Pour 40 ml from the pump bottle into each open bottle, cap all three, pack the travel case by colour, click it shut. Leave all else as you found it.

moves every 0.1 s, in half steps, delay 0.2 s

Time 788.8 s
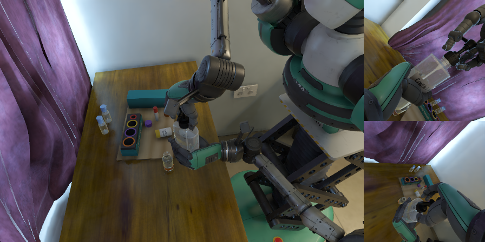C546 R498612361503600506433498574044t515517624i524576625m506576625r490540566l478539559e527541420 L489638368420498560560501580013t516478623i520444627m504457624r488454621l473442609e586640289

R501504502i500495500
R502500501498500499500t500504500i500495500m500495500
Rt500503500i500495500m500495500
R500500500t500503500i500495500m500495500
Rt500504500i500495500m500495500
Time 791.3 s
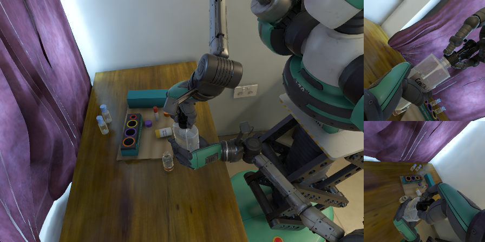C546 R499613362505600503433501574024t515526624i525564625m507565625r490542556l478542551e526541422 L489638368420498560560501580013t517478623i519444627m504457624r488454621l470445609e586640289

Lt502481496i500515495l501502499
Lt500497500i500503500m500501500r500501500l500500499
Lt500501500i500499500m500499500r500499500l500499500
Li500499500m500498500r500498500l500498500
Lt501500500i500499500m500497500r500497500l500498500
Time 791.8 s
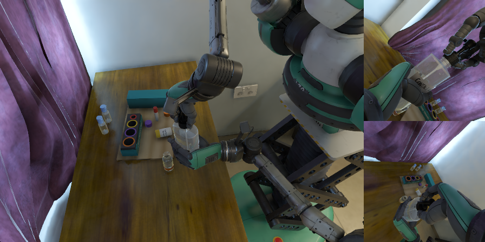C546 R499613362505600503433501574024t515526624i525564625m507565625r490543556l478542551e526541422 L489638368420498560560501580016t516481623i519442627m504457624r488454621l470444610e586640289

Lt501500500m500497500r500497500l500498500
Lt500505500i499490499m499488500r500489501l500492499
Lt499510500i500483498m499477501r500478501l502481499
Lt498516500i501478496m500474501r500476501l503477498
R500500500 Lt499516500i502482498m501476501r500479500l500479500
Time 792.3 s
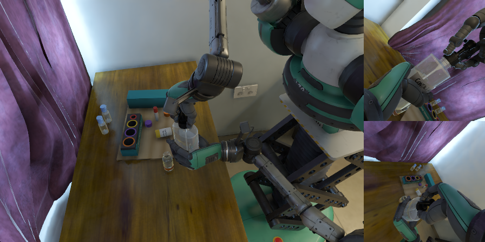C546 R499613362505600503433501574023t516526624i525564625m507564625r490543556l478542551e526541422 L489638368420497560560501580034t517487623i519432627m503444624r488441622l470434609e586640289

Lt499515501i501485500m501479501r500480500l501486500
Lt500514500i501486501m501479501r500478499l501489499
Lt500510499i500487500m500480500r500482500l501490497
Lt500506499r500487499l500491496
Lt500503499i500496500
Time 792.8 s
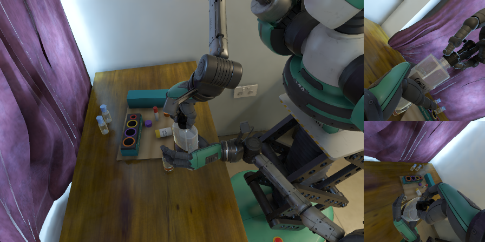C546 R499613362505600503433501574023t516526624i525564625m507564625r490543556l478542551e526541422 L489638368420498560560501580090t515511624i521405626m504407626r488406622l473407608e586640289

hold
hold
hold
Lt500499500
hold
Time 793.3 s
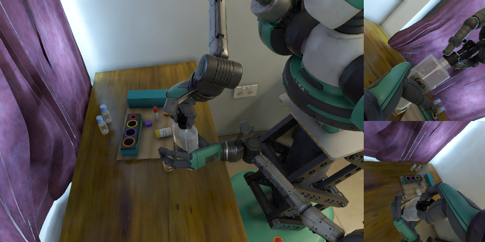C546 R499613362505600503433501574023t516526624i525564625m507564625r490543556l478542551e526541422 L489638368420498560560501580096t515513623i521401625m504401625r488400622l473404606e586640289

L507500496
L523500484
L542500470
L555500457t500498501
R500498508500498500500 L563502453t500497501
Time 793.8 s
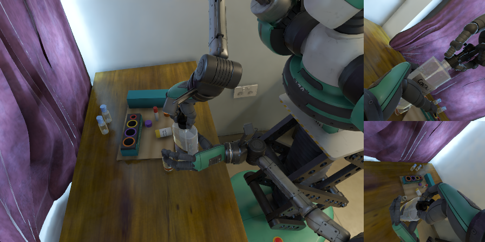C546 R499613362505600503433501574023t516526624i525564625m507564625r490543556l478542551e526541422 L494638364420498560560501580096t515512623i521401625m504401625r488400622l473404606e591638285

R497498534500492500500e501488535 L563502453502500501500t500496502
R491498562498484499500e500480568 L557500458t500495501
R486498587498476499500e499482599 L544500469
R484498603498472499500e503486617 L528500481
R483500607498470499500e508498627 L513500491
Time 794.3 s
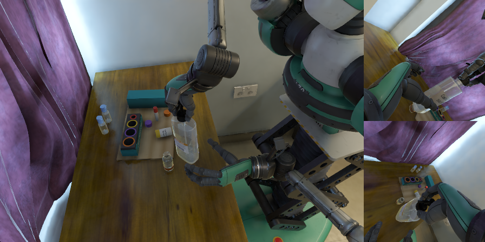C546 R497613373505600503425502566023t516526624i525564625m507564625r490543556l478542551e526538435 L510639352420498560560500580091t515507624i521401625m504401625r488400622l473404606e605629274

R485498606500470500500e511516634
R485502606500470500500e509544640
R483500605500470500500e511568646
R485500606498470499500e524586644
R485500606498472499500e541600636
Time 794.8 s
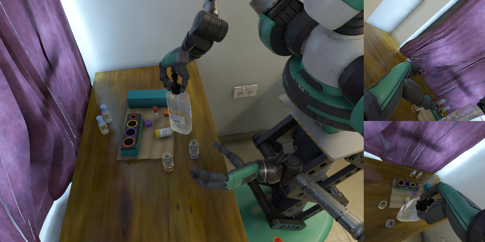C546 R492613399504600502410502544023t516526624i525564625m507564625r490543556l478542551e528542465 L511639351420497560560500580090t515506624i521401625m504401625r488400622l473403606e607628273

R485502606500472500500e557608622
R485502606500470500500e572616605
R485500606500470500500t501529490i497486496m498487495
R485500606500470500500
R483500605498470499500
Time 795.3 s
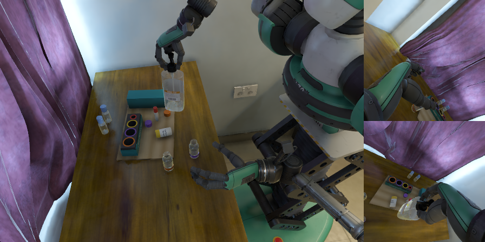C546 R488613428502600501402502518023t517526624i525564625m507564625r490543556l478542551e541569500 L511639351420497560560500580090t515506624i521401625m504401625r488400622l473403606e607628273

R483502605498470499500
R485504606500468500500
R483506605500468500500e557572503
R484510603500470500500e544562498
R484518601499468502500t500527490i498484494
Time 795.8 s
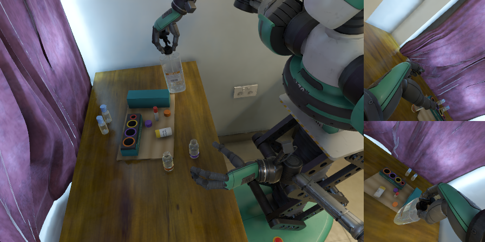C546 R483614458502600501401502489023t516527624i524565626m505564626r490543556l478542551e564596512 L511639351420497560560500580090t515506624i521401625m504401625r488400622l473403606e607628273

R484524601499468502500
R484526601499470502500e518520497
R484528601502470501500i497486495e505512497
R485530600502470501500e501492502
R485528598499470502500
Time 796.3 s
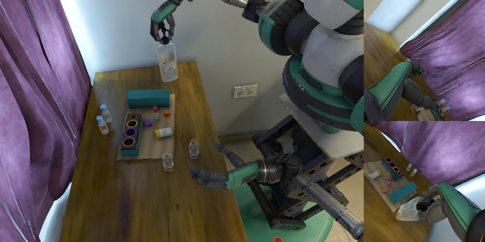C546 R479620486501600500408501462023t513527624i525563625m505565626r490543556l478542551e573608511 L511639351420497560560500580090t515506624i521401625m504401625r488400622l473403606e607628273

R486528587499474502500
R491534562501480502500
R495538534502488501500t504528490
R498538514
R499530502
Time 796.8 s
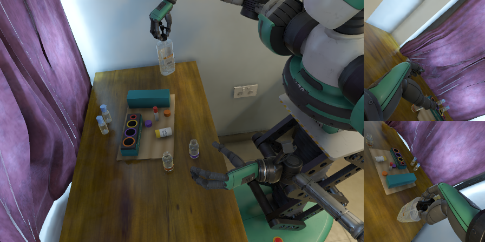C546 R475629508500600499419499441023t513527624i525563625m505565626r490543556l478542551e571605512 L511639351420497560560500580090t515506624i521401625m504401625r488400622l473403606e607628273

hold
hold
R500498500
hold
hold
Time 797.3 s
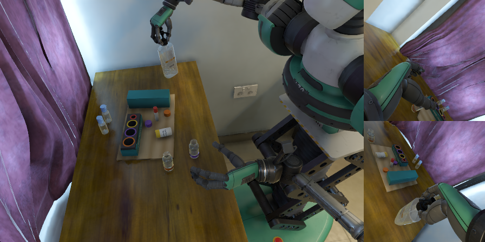C546 R475634509500600500419500441023t514527624i525564625m505565626r490543556l478542551e572605512 L511639351420497560560500580090t515506624i521401625m504401625r488400622l473403606e607628273

Rt504528490
Ri497485495m501485493
hold
hold
hold
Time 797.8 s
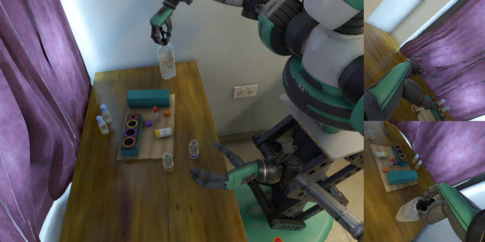C546 R475634509500600500419500441023t515526624i525564626m506564625r490543556l478542551e572605512 L511639351420497560560500580090t515506624i521401625m504401625r488400622l473403606e607628273

hold
hold
hold
hold
hold
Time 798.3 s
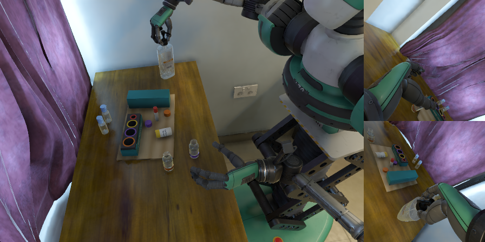C546 R475634509500600500419500441023t515527624i525564626m506564625r490543556l478542551e572605512 L511639351420497560560500580090t515506624i521401625m504401625r488400622l473403606e607628273

hold
hold
hold
hold
hold
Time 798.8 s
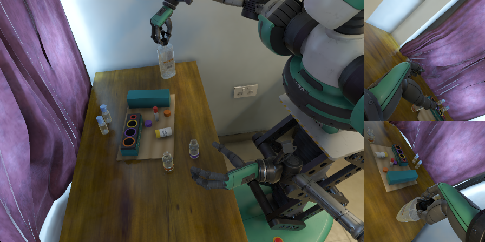C546 R475634509500600500419500441023t515526624i525564626m506564625r490543556l478542551e572605512 L511639351420497560560500580090t515506624i521401625m504401625r488400622l473403606e607628273

hold
hold
hold
hold
Rt504528490m499486494
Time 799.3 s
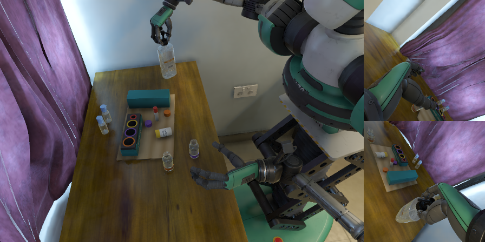C546 R475634509500600500419500441023t515527624i525564626m506564625r490543556l478542551e572605512 L511639351420497560560500580090t515506624i521401625m504401625r488400622l473403606e607628273

hold
hold
hold
hold
hold
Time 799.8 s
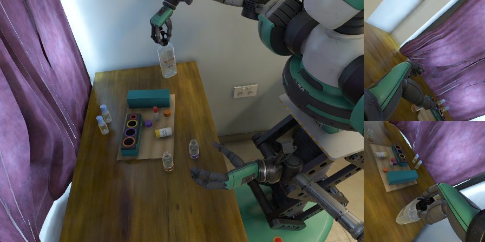C546 R475634509500600500419500441023t516526624i525564626m506563625r490543556l478542551e572605512 L511639351420497560560500580090t515506624i521401625m504401625r488400622l473403606e607628273

hold
hold
hold
hold
hold
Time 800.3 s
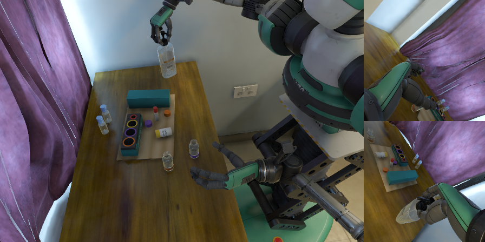C546 R475634509500600500419500441023t517526624i525564626m506563625r490543556l478542551e572605512 L511639351420497560560500580090t515506624i521401625m504401625r488400622l473403606e607628273

Rt501528490i496484494m500487494
hold
hold
hold
hold
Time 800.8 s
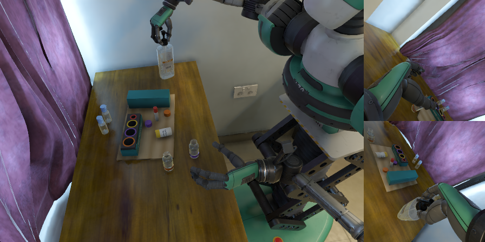C546 R475634509500600500419500441023t516526624i524564625m506563625r490543556l478542551e572605512 L511639351420497560560500580090t515506624i521401625m504401625r488400622l473403606e607628273

hold
hold
hold
hold
hold
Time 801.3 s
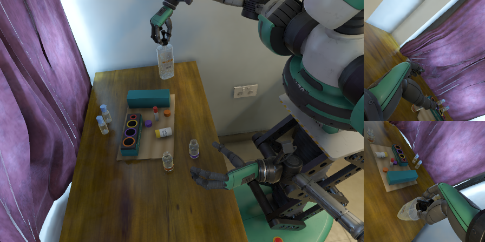C546 R475634509500600500419500441023t515526624i524564625m506563625r490543556l478542551e572605512 L511639351420497560560500580090t515506624i521401625m504401625r488400622l473403606e607628273

hold
hold
hold
hold
hold
